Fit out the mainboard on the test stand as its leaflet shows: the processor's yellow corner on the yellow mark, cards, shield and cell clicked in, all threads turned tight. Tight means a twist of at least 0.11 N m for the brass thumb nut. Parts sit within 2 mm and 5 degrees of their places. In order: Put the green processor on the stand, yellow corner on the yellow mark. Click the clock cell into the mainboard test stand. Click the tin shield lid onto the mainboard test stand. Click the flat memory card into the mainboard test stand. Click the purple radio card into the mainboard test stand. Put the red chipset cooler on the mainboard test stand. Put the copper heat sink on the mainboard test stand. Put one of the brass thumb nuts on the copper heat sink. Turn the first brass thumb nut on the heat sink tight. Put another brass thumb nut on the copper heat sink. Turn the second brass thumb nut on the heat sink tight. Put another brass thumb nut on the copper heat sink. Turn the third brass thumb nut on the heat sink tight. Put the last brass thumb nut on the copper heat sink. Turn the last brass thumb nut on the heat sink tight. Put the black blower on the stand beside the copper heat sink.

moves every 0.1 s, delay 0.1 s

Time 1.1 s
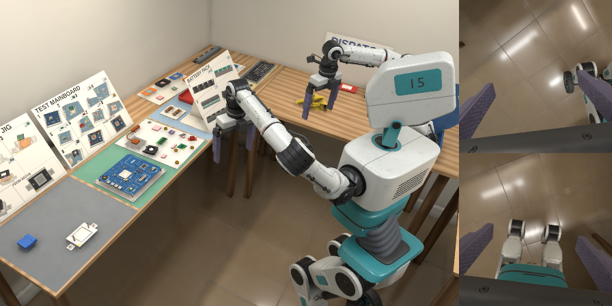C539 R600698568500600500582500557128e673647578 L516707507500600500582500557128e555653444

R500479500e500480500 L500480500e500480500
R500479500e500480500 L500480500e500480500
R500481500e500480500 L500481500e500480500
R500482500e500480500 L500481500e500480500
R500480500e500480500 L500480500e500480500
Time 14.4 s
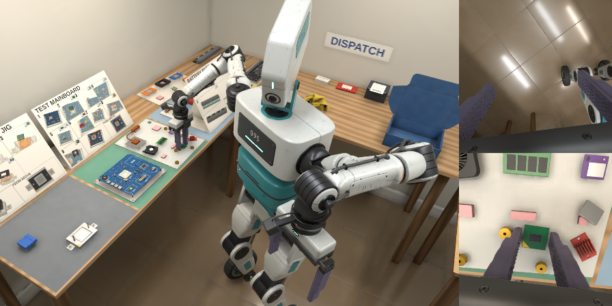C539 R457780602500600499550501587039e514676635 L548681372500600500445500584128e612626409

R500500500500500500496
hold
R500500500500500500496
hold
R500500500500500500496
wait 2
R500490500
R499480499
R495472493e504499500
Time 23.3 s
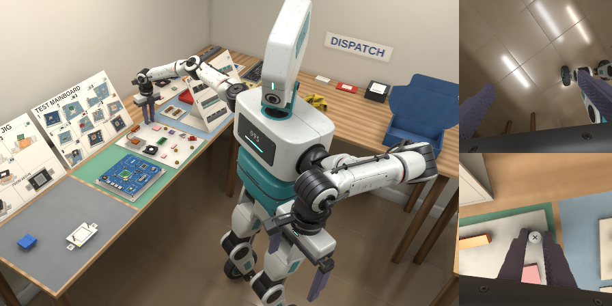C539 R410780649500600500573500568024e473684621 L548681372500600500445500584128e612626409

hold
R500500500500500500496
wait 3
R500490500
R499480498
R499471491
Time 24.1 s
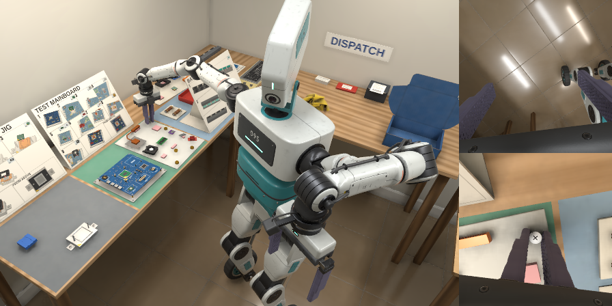C539 R409777648500600500573500569019e475683622 L548681372500600500445500584128e612626409

R497469481
R494480468
R491493455
R489500449
R490501449
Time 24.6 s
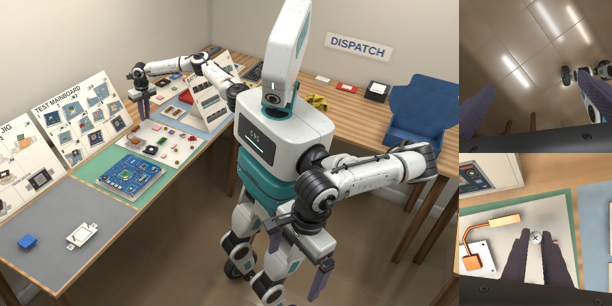C539 R405767632500600501573500568019e478681624 L548681372500600500445500584128e612626409

R491500450
R490500450
R490500450
R490501449499500500500
R490500450e481500483
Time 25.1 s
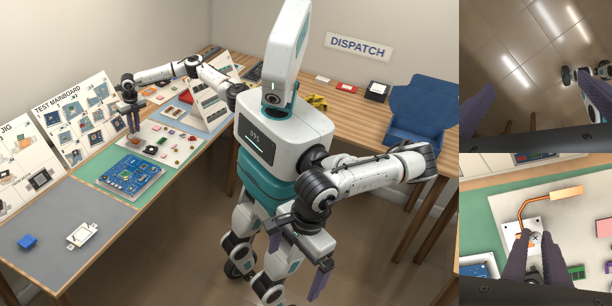C539 R399767604500600501573500568019e470683618 L548681372500600500445500584128e612626409

R490500450e480498480 Le502497499
R490500450
R490500450
R490500450
R490500450
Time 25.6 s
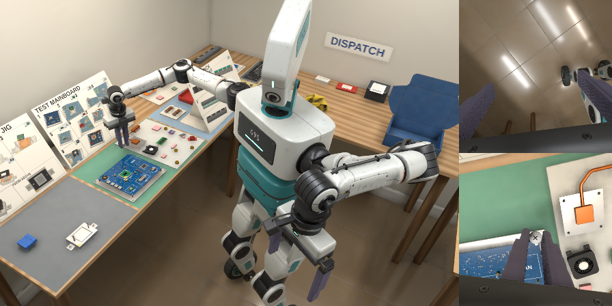C539 R392767577500600500573500568019e458684605 L548681372500600500445500584128e613625409

R490500450e479499468
R490500450e482499466
R489499450499499501500
R491502452
R491508458
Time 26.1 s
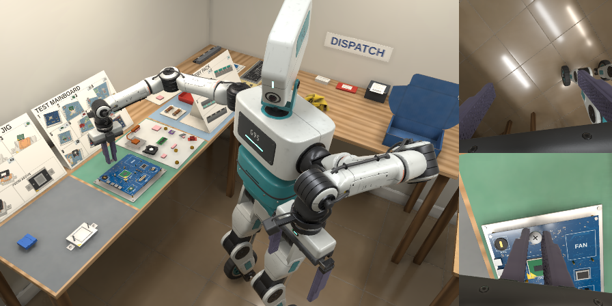C539 R385768549500600500572500569019e447685586 L548681372500600500445500584128e613625409

R493513466
R496515482
R499513495
R500507501
hold
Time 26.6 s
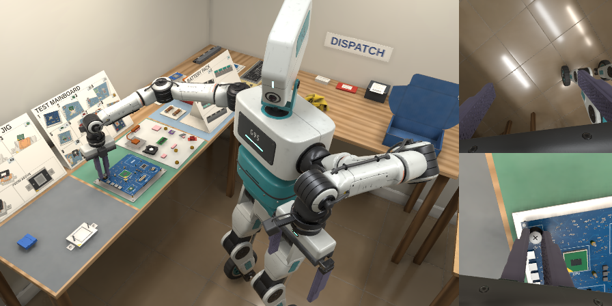C539 R382774538500600499572501569019e444689577 L548681372500600500445500584128e613625409

R500500500
hold
R500501500
R500502500
R500503500
R500503500
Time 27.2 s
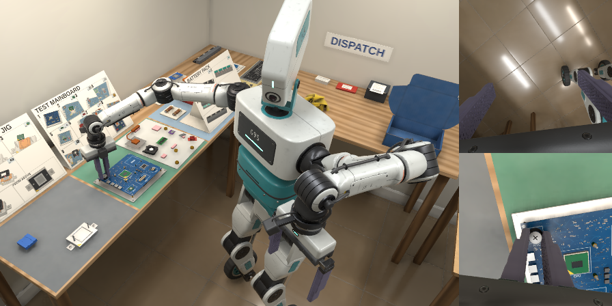C539 R382775538499600499572501569019e444689577 L548681372500600500445500584128e613625409

R500503500
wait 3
R500502500500500500510
R500502500500500500507
hold
hold
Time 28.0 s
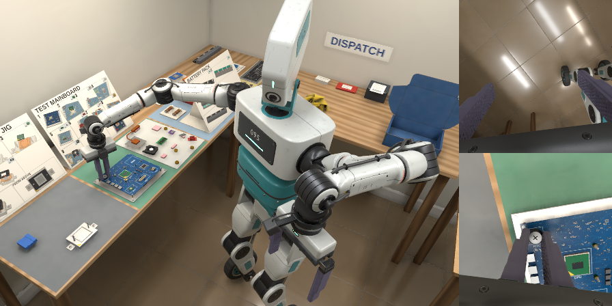C539 R382775538499600499572501569026e444689577 L549681372500600500445500584128e613625409

hold
hold
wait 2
R500498500
R500496500
R500495500501500499500
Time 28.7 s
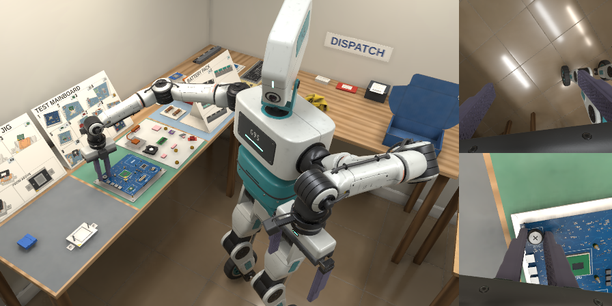C539 R382775538499600499572501569026e444689577 L548681372500600500445500584128e613625409

R500496500
R500498499
hold
R500500500500500500496
R500500500
hold
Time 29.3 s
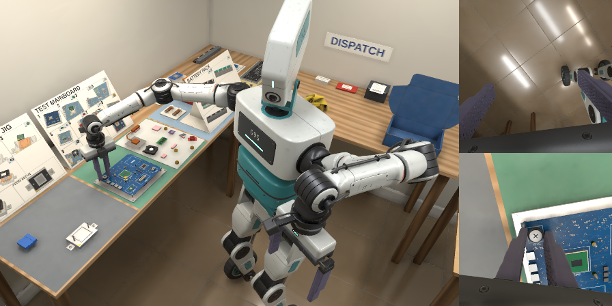C539 R382774538500600500572500569026e444689576 L548681372500600500445500584128e613625409

R500500500500500500496
hold
R500500500500500500496
hold
R500500500500500500497
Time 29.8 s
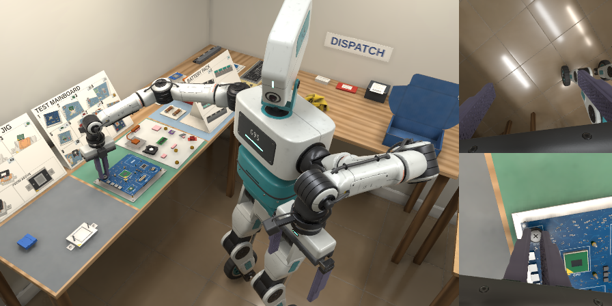C539 R382774538500600500572500569015e444689576 L548681372500600500445500584128e613625409

hold
R500502500
R500505500
R500507500
R500508500
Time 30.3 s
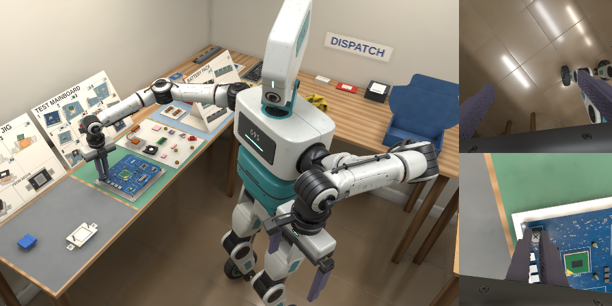C539 R382775538500600500573500569012e444689576 L549681372500600500445500584128e613625409

R500511500
R500514500500500500500
R500514500
hold
hold
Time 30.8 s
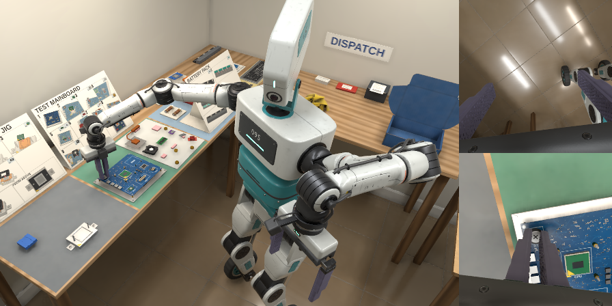C539 R382775538499600500573500569012e444690575 L549681372500600500445500584128e613625409

R500508500
R501500501500500499529
R506487507
R512476515499501499500
R521480528497501499500
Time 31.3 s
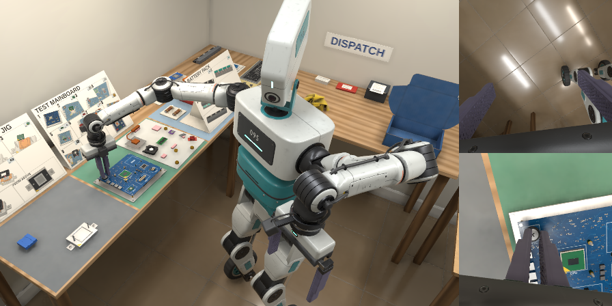C539 R384771539501600500573500569016e445688578 L548681371500600500445500584128e613626409

R528493537497502498500
R531500541497502496500
R531500541496502496500
R532499542496502496500
R532499542497501496500
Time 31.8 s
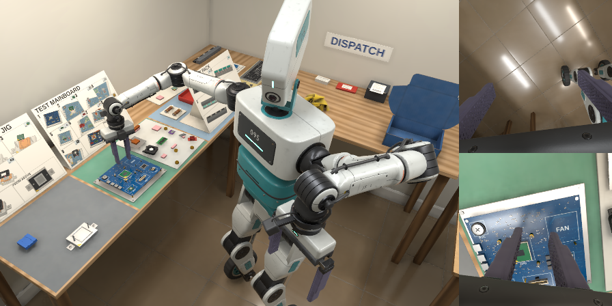C539 R400768559504600493575501566041e456684603 L548681372500600500445500584128e613625409

R532500542497501496500
R532501541497502496500
R531500541497502497500e534496529
R531500541497502497500e534498526
R531500540497502496500e535499522 Le499501501
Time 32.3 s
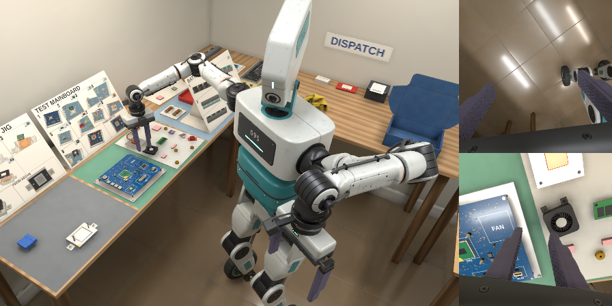C539 R421767584509599486578502563041e480681625 L549681372500600500445500584128e612627409

R530501539497502496500
R528504537497501497500
R528506536498501497500
R526506534498502497500e525498510
R525506533498502497500e522501508
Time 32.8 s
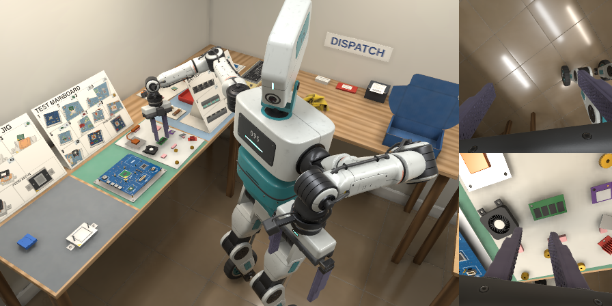C539 R437769604514597481580501561041e497679632 L548681372500600500445500584128e612626409

R524507532498501497500
R524508531498501497500
R523508530498501497500
R521507528499501498500
R516505521499501498500
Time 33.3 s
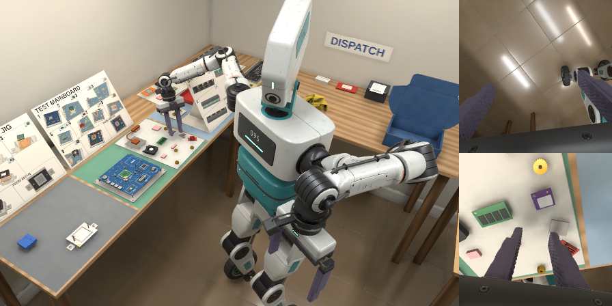C539 R451773620518596476581500559041e508678635 L548681372500600500445500584128e612626409

R510503513
R504502506
Re503504501
hold
R500500500
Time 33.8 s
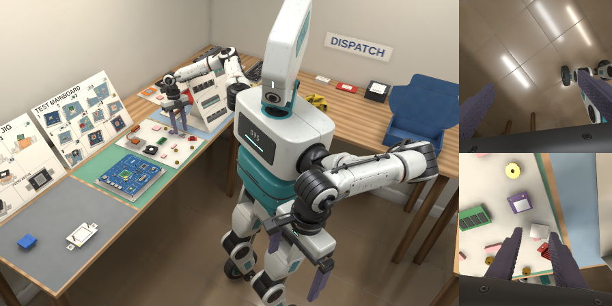C539 R454774623518595475581499558041e509679635 L548681372500600500445500584128e613625409

R500501500
R502505501499501499500
R504510502498501499500
R503511501
R502509500499500500500
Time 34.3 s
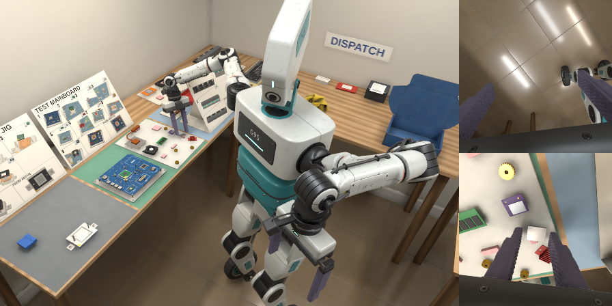C539 R455778624519595474582500558041e509680635 L548681372500600500445500584128e613625409

R501505499
R500502499
hold
R501500501500500500460
hold
R500500500
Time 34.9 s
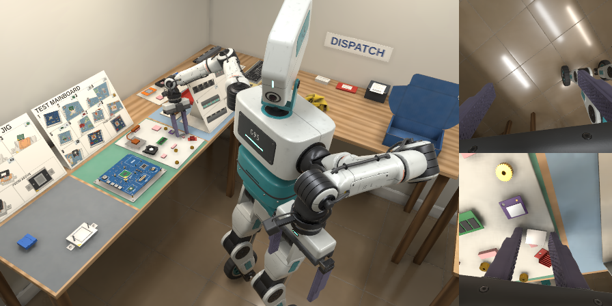C539 R455779624519594473582500558041e508680635 L548681372500600500445500584128e613625409

hold
hold
hold
hold
hold
R500491499
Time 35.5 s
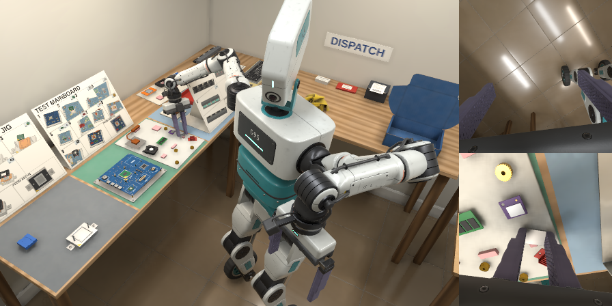C539 R455779624519594473582500558029e508680635 L548681372500600500445500584128e613625409

R498483495500499501500
R491481481501496503500
R483483465503494504500e495498499
R479486457504492505500e489501498
R478489456503492506500
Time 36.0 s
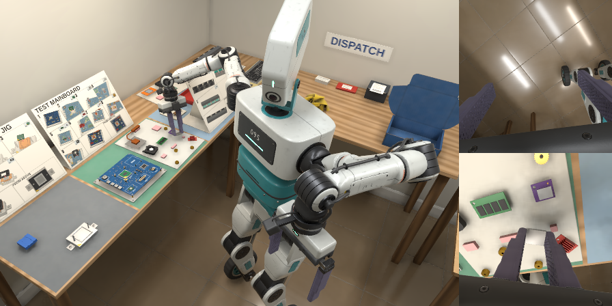C539 R448770611516596479576502565029e507678635 L548681372500600500445500584128e613625409

R479492455503492506500
R479495455503491505500
R478497455504491505500
R478499454504491506500
R478500454504491506500
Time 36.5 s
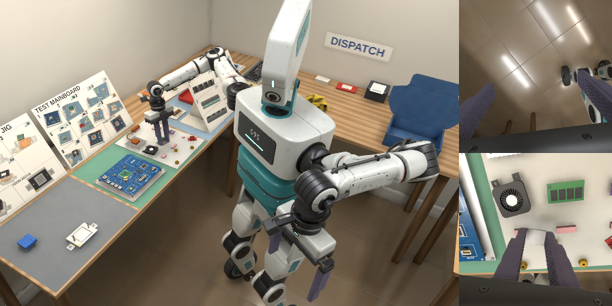C539 R435767586508599489564503577029e491678630 L548681372500600500445500584128e613625409

R478500455504491505500
R478500455504491505500
R478501456504491505500
R481506461504493504500
R485511469503494503500
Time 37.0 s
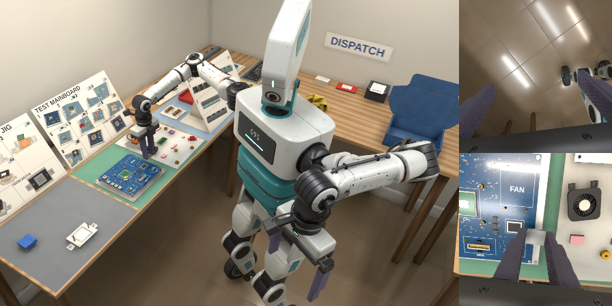C539 R422769562502600498550501586029e470682618 L548681372500600500445500584128e613625409

R492514483502496502500
R498513495
R500507500
hold
R500500500
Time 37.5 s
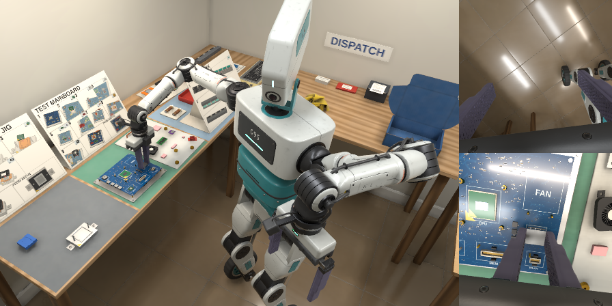C539 R420774558500600500547500588029e465683614 L548681372500600500445500584128e613625409

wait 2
R500501500
R499503500
R499503501
R500503500
R500502500
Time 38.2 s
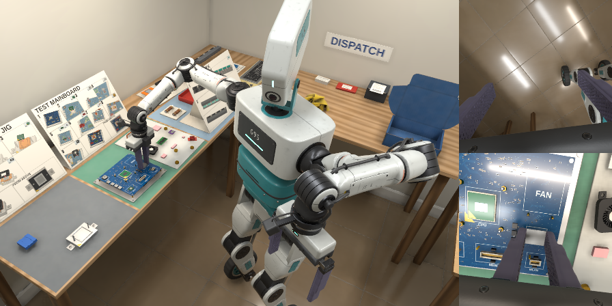C539 R420775558500600500547500588029e465683613 L548681372500600500445500584128e613625409

R500502500
R500504500
R500505500
R500507500
R500508500
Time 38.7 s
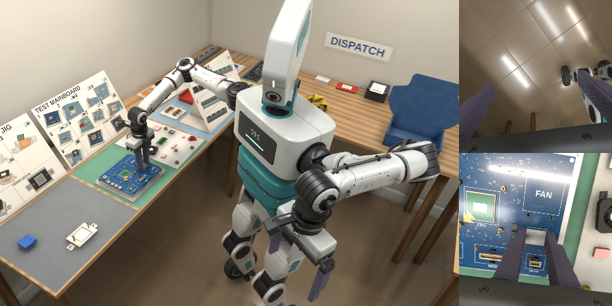C539 R420776558500600500547500588029e465684613 L549681372500600500445500584128e613625409

R500508500
hold
hold
R500503500
R500499500
R500498500
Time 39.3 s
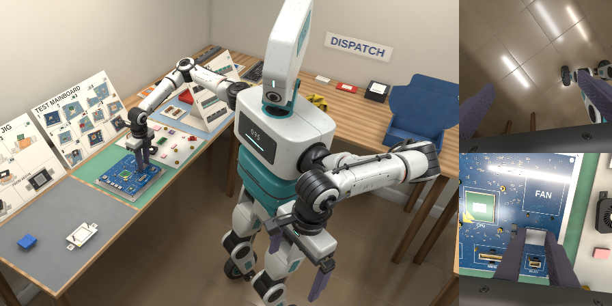C539 R420776558500600500547500588029e465684613 L549681372500600500445500584128e613625409

hold
hold
hold
R500498500500500500510
R500498500500500500507
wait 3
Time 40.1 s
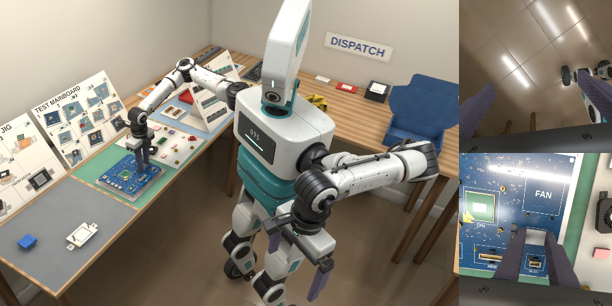C539 R420776558500600500547500588033e465684613 L548681372500600500445500584128e613625409

hold
hold
hold
R500495500
R501488502500502500508
R503484512500510500500
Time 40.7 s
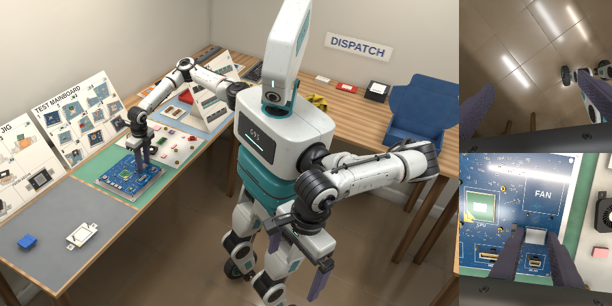C539 R420773558500600500548500588036e466683614 L548681372500600500445500584128e613625409

R505483523500520500500
R506489533500529500500
R507497540500534500500
R508500542500536500500e528497521
R509500542500537500500e529499519 Le499502501
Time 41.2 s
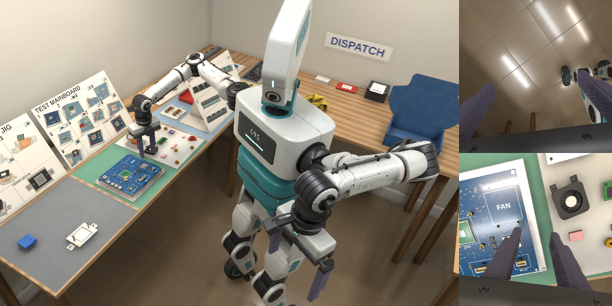C539 R424768575500600500583500555044e479680624 L548681372500600500445500584128e613626409

R509500542500537499500e528498518
R508500542500536500500e527496515
R508501542500536500500e526498513
R508502541500536500500
R507506537500532500500
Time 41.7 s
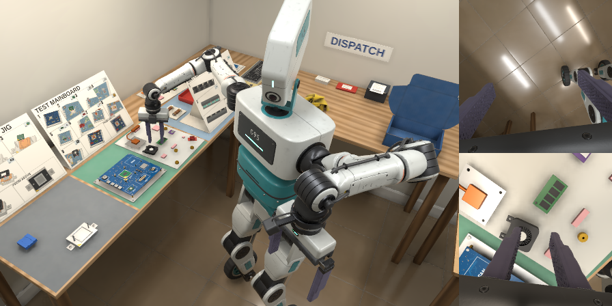C539 R429768598500600500599500488044e495679632 L548681372500600500445500584128e613625409

R506512532501527500500
R504514519501516500500
R502512507500506500500
R500506501500501500500
hold
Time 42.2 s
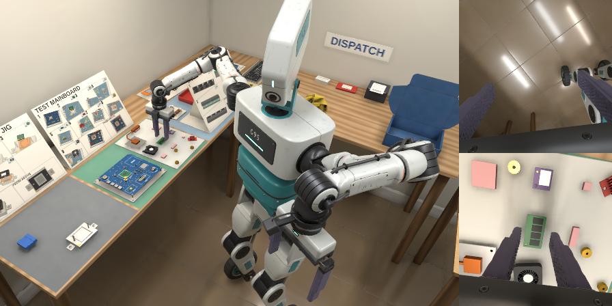C539 R432773609500600500589500455044e498678633 L548681372500600500445500584128e613625409

hold
R499503500
R499507500
R499509499
R499509499
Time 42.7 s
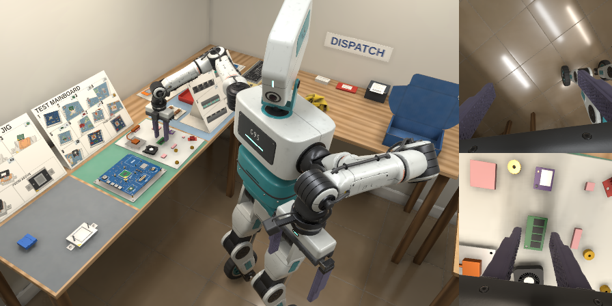C539 R432775609500600500590500456044e497678632 L548681372500600500445500584128e613625409

R500508500
R500506501
R500503501
R500501500
hold
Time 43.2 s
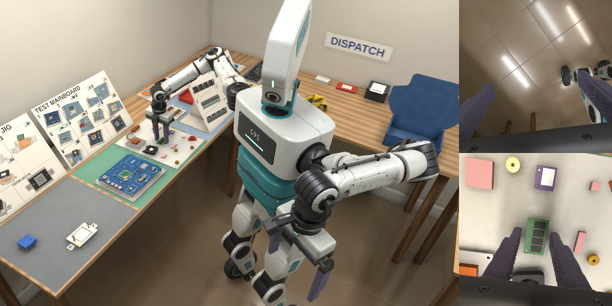C539 R432779609500600500590500456044e495678632 L548681372500600500445500584128e613625409

R500500499500500500460
R500500500500500500460
R500500500500500500460
Re501504501
hold
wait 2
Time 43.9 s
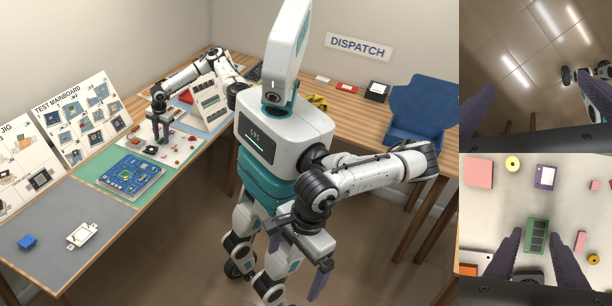C539 R432779609500600500590500456044e495679632 L548681372500600500445500584128e613625409

R500500500500500500466
hold
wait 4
R500490500
R500480498
R499474489
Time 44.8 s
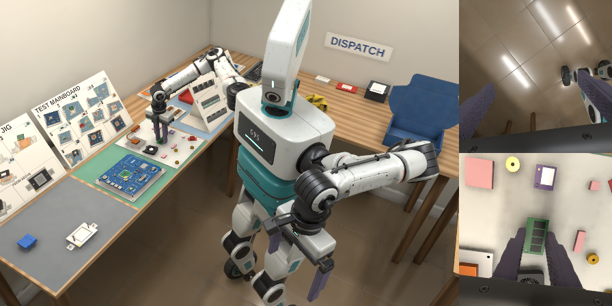C539 R432776609500600500590500456031e497679632 L548681372500600500445500584128e613625409

R498474476
R497484463
R495495454500501499500
R495500450
R495500450
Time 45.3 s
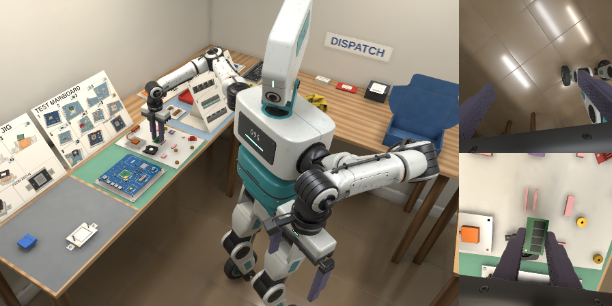C539 R429767591500600500589500455031e488679629 L548681372500600500445500584128e613625409

R495500449
R495500449499501500500
R495500450
R495500450500501500500
R495500450
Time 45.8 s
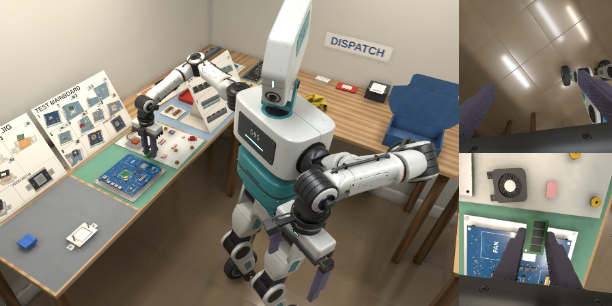C539 R425767563501600500589499454031e469682617 L548681372500600500445500584128e613625409

R495501451e469502468
R496505455
R496508463
R498512479499501500500
R499512493
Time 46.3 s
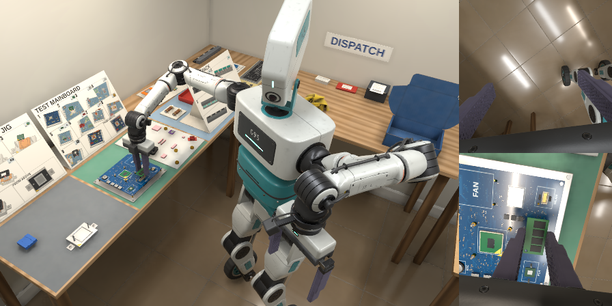C539 R422770539501600500588499453031e456684602 L548681371500600500445500584128e613625409

R500508500
hold
hold
hold
R500501500
R500503500
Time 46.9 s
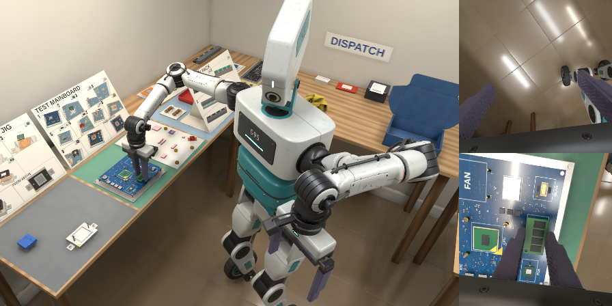C539 R422773539501600500588499452031e456684602 L548681372500600500445500584128e613625409

R501504500
R500503500
R500503500
R500503500
R500504500
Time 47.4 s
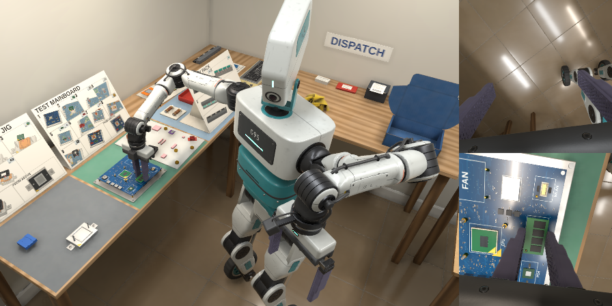C539 R422775539501600500588499453031e455685602 L548681372500600500445500584128e613625409

R500505500
R500507500
R500507500
R500507500501500500500
hold
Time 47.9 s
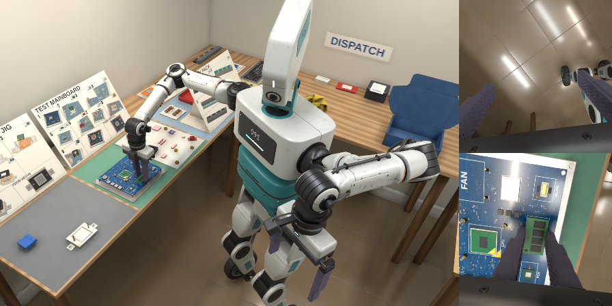C539 R422775539501600500588499453031e455685602 L549681372500600500445500584128e613625409

hold
R500502500
R500498500
hold
R500497500
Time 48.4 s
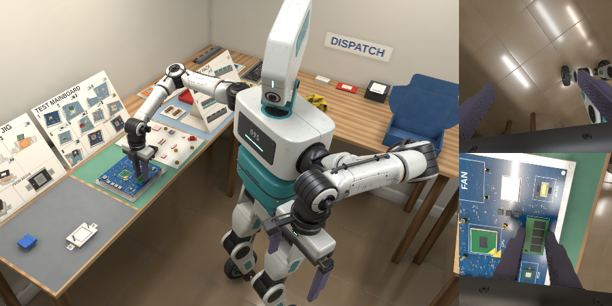C539 R422775539501600500588499452031e455685602 L548681372500600500445500584128e613625409

hold
hold
R500497500500500500510
R500497500500500500507
hold
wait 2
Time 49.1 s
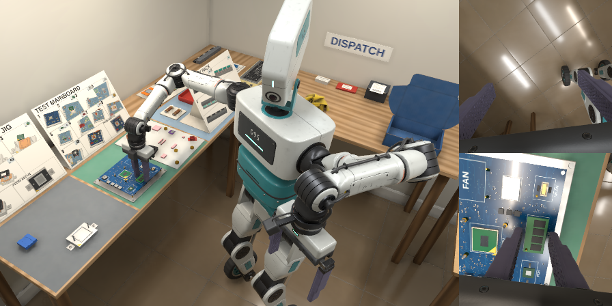C539 R422774539501600500588499452041e455685602 L549681372500600500445500584128e613625409

hold
hold
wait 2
R500494501
R501487504
R503484518
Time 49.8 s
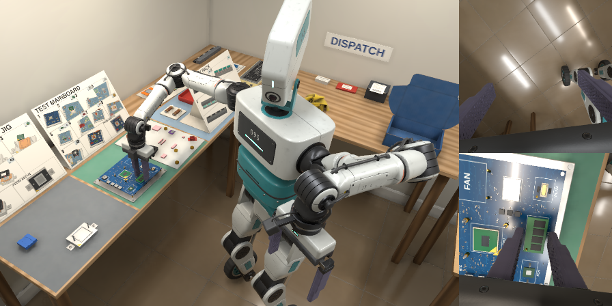C539 R422772540501600500588499452038e456684603 L548681372500600500445500584128e613625409

R506486534
R508492545
R509498550500499500500
R510501552
R510500553
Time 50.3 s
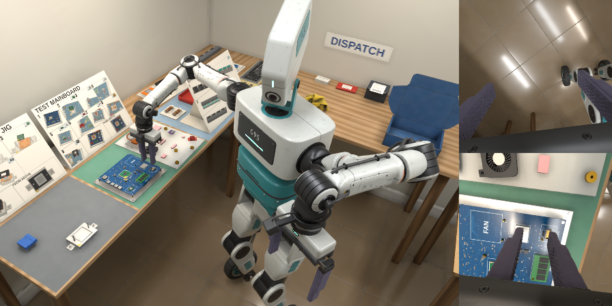C539 R427768563500600500588500453038e473681620 L548681372500600500445500584128e613625409

R509500553
R509500553500499500500e536496523
R509500553e537498520
R509500552e536498516
R509501552e534496513
